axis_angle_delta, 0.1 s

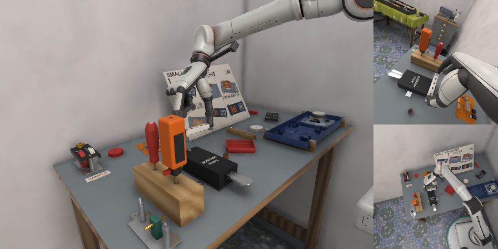R 560 365 137, -25 0 -97, -3 100 1, 58, tips 21 12 177, 21 119 178, 9 64 89, -14 60 79, -31 60 72. Camera 55 762 364, 77 -55 -33, -59 -80 -4

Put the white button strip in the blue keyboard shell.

position: -1.4 -5.5 0.0; rotation: -0.62 0.55 0.56 1.2; gripper: 4.3; thumb: 0.1 1.7 -0.1; index: 0.1 -1.7 -0.1; middle: 0.0 0.0 0.0; ring: 0.0 0.0 0.0; little: 0.1 0.0 0.0
